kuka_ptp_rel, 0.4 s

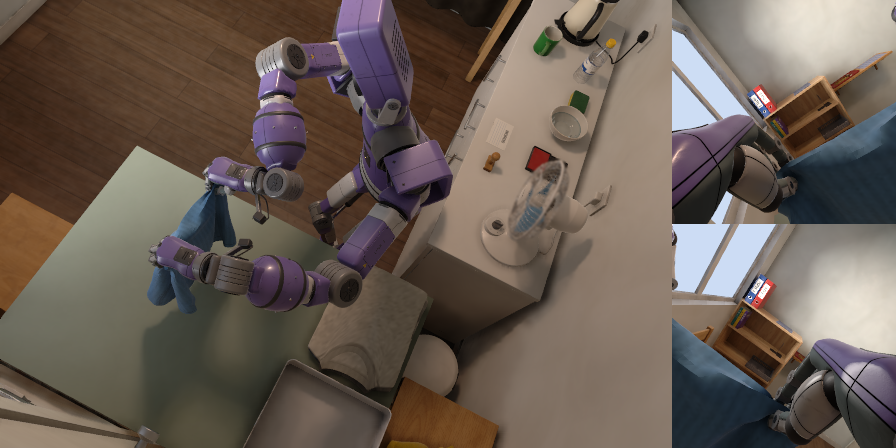R joints 141 -11 -108 78 -102 108 -61, 510 65 1232, 28 -26 -92, 68 -63 38, 1, tips 17 32 124, 22 49 125, 4 48 126, -13 47 122. L joints 90 38 -30 72 80 -74 -23, 643 210 1232, 28 -26 -93, -68 63 -38, 0, tips 20 -44 121, 26 -60 126, 4 -59 126, -13 -53 122. Torso joints 493. Base. Camera 611 662 2426, -27 -32 -91, -93 33 16

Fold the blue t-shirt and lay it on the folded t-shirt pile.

R: PTP_REL {A1 -1.83, A2 6.28, A3 3.11, A4 8.99, A5 -7.45, A6 -1.61, A7 -2.92}
R: GRIP(0.0)
L: PTP_REL {A1 -4.80, A2 5.00, A3 0.61, A4 12.51, A5 -5.99, A6 3.31, A7 13.74}
L: GRIP(0.0)
SET_torso({t1 1.0})
